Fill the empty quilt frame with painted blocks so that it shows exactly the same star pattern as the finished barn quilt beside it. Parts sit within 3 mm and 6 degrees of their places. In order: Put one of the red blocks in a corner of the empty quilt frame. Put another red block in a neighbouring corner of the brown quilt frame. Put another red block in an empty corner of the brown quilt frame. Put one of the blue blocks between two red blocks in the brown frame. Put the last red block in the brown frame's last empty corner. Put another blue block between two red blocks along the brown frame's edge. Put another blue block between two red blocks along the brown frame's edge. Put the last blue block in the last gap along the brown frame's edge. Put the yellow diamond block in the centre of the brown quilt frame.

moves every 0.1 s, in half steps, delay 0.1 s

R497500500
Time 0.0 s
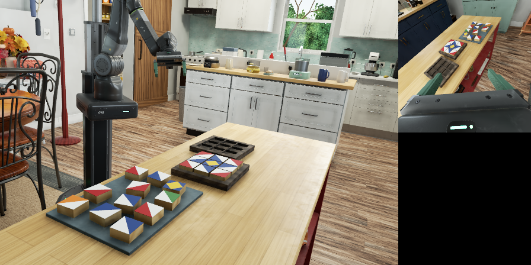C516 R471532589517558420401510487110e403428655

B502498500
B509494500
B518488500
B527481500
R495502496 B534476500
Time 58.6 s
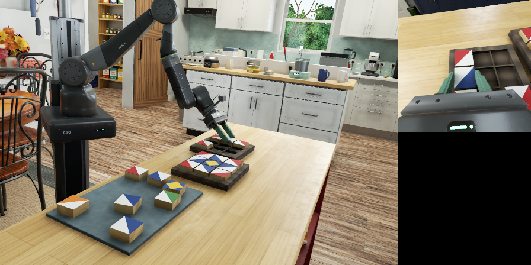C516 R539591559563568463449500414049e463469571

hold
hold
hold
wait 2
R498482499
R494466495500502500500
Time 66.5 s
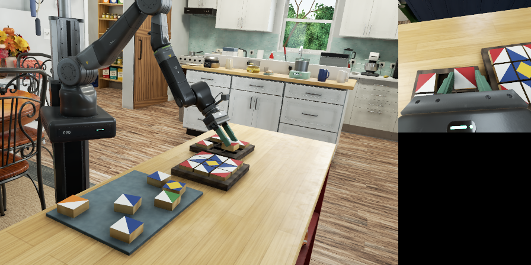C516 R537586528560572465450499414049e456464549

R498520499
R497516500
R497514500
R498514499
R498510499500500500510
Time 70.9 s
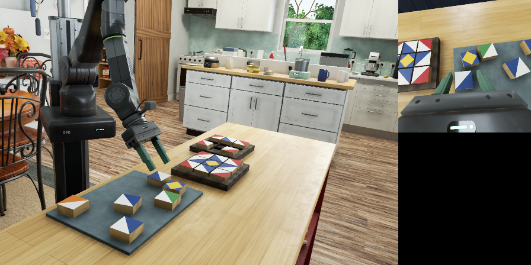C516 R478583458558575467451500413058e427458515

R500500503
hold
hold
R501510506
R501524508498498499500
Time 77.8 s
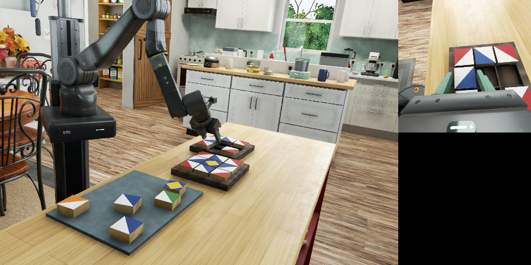C516 R520589556534575557586500449058e453467536

R475460422501520498500
R466468394501528498500
R462478383503530500500
R462484376503532500500
R461488375501532498500
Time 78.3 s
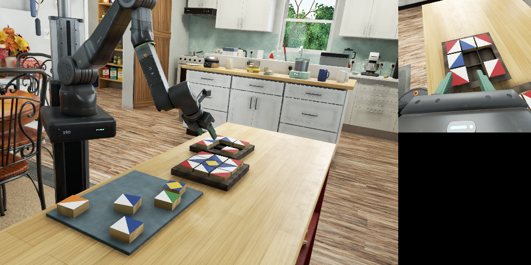C516 R512580528548573549571500430058e441461524

R460490377500532497500
R460492377500532497500
R461494375501532498500
R461496375501534498500
R461498375501534498500
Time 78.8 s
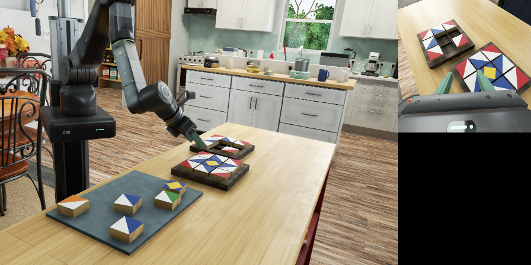C516 R502579498560572535550500413058e428462511

R461498375500532497500
R459498374500532497500
R461498372500534497500
R461500372500534497500
R461500375500532497500
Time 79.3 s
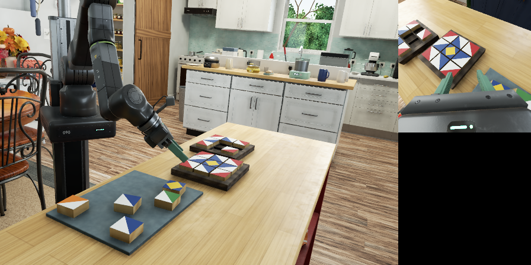C516 R492579464570570515521500402058e418466499

R459500374500534497500
R459502374500534497500
R459504374500534497500
R461504375498534499500
R461506375498534499500
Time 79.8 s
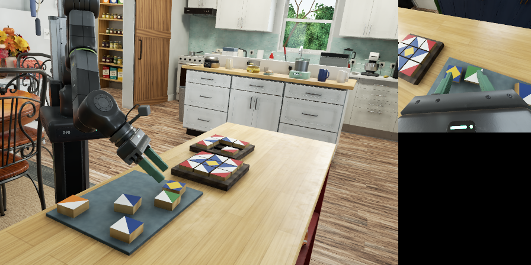C516 R480580426573568491488501401058e410475488

R461506375497532498500
R462508381497530498500
R466508394500528497500
R475506422498522499500
R484504449498516499500
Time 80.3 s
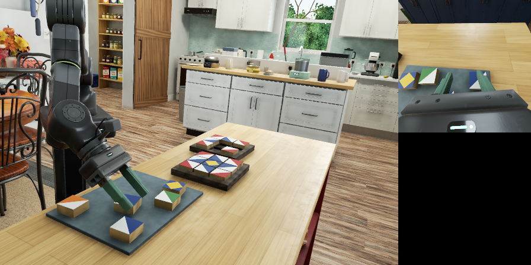C516 R471582397569567473463501407058e404487480

R493500477
hold
hold
hold
hold
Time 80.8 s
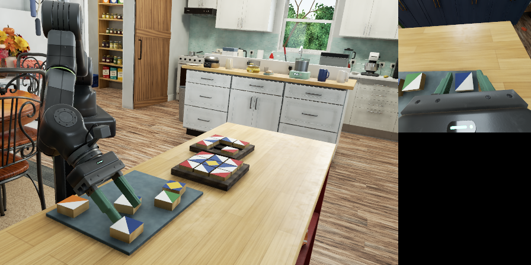C516 R470583394569566470460501409058e404488479

hold
R503496505
hold
R502498504
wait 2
R499510504
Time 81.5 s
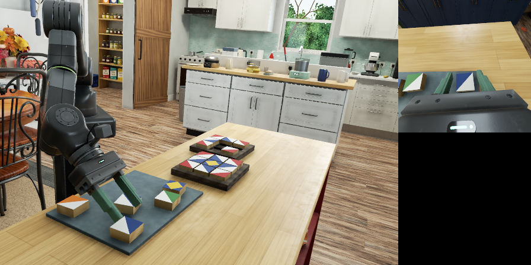C516 R470583394569566470460500409058e404488479

R499524507
R499532507
R499530504
R500524503
R502516501
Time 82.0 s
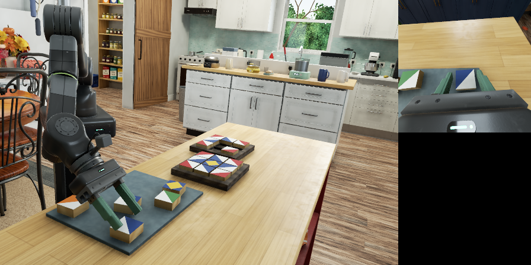C516 R470589395569566470460501408058e406492477

R500510503
hold
R499500502
hold
R499498502500500500480
R500498503
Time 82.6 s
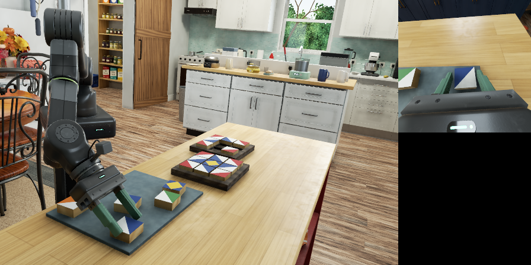C516 R470591395569566470460501408058e406493477

hold
hold
hold
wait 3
R499482502
R501462506
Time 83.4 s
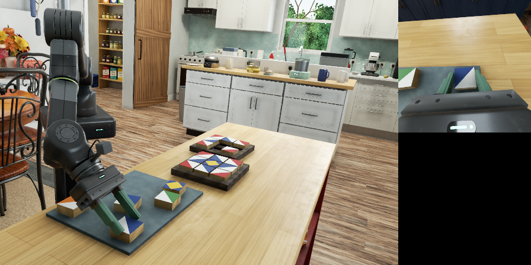C516 R470590395569566470460501408049e406493477

R513444528500492500500
R528438555498484499500
R543452587500476500500
R554470609500470500500
R562484622500466500500
